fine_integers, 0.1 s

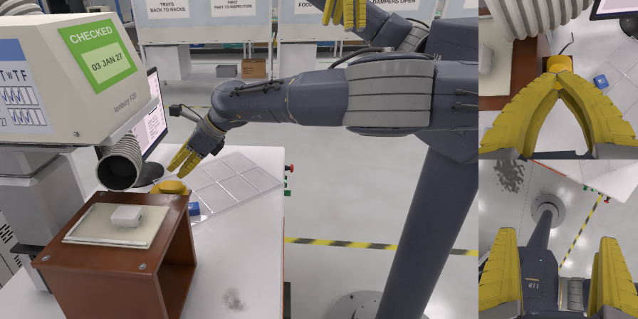R 345 -119 587, 0 0 -100, 0 -100 0, 110. L 801 -3 287, 65 -14 -74, -21 -98 0, 0. Camera 707 668 691, -9 -86 -50, -99 13 -4
34536,-11940,58732,-31416,-1,0,11012,80095,-280,28680,28483,-3075,10929,0

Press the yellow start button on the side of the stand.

34535,-11925,58732,-31415,0,1,11014,80997,-476,28080,28481,-3074,10925,0
